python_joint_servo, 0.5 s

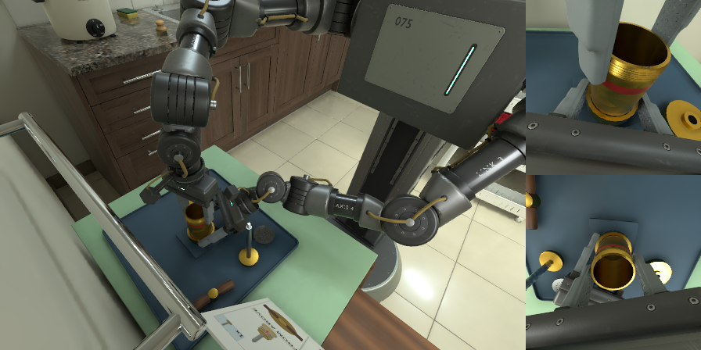R joints 95 15 -113 70 -71 12 -53, 615 -183 102, 0 0 -100, 33 -94 0, 57. L joints 41 -11 -81 64 26 -48 -137, 616 -183 31, 83 -33 -46, -37 -93 0, 67. Torso joints 669. Base. Camera 767 173 590, -51 -50 -70, -73 68 4
right.servo_j([1.655, 0.265, -1.967, 1.227, -1.244, 0.205, -0.932])
right.gripper.move(0.057)
left.servo_j([0.718, -0.185, -1.415, 1.118, 0.456, -0.845, -2.387])
left.gripper.move(0.067)
torso.move(0.669)
base.move(0.000, 0.000, 0.000)

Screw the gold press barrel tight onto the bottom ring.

right.servo_j([1.655, 0.273, -1.963, 1.239, -1.241, 0.197, 0.204])
right.gripper.move(0.045)
left.servo_j([0.719, -0.186, -1.416, 1.118, 0.460, -0.846, -2.387])
left.gripper.move(0.055)
torso.move(0.668)
